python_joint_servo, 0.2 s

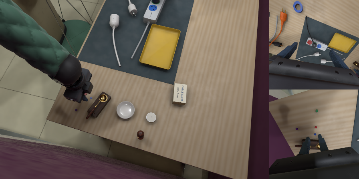R joints -25 143 -30 115 146 -27 172, 529 -670 53, 0 0 -100, 11 99 0, 28. L joints 94 14 -78 83 -88 103 -111, 814 -107 279, 0 0 -100, 0 -100 0, 110. Torso joints 577. Camera 774 -863 691, -9 36 -93, 98 18 -3
right.servo_j([-0.441, 2.491, -0.529, 2.001, 2.552, -0.480, 3.010])
right.gripper.move(0.028)
left.servo_j([1.643, 0.242, -1.362, 1.441, -1.532, 1.803, -1.931])
left.gripper.move(0.110)
torso.move(0.577)

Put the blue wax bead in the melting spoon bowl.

right.servo_j([-0.463, 2.508, -0.528, 2.000, 2.597, -0.456, 3.013])
left.servo_j([1.643, 0.242, -1.362, 1.443, -1.532, 1.802, -1.929])
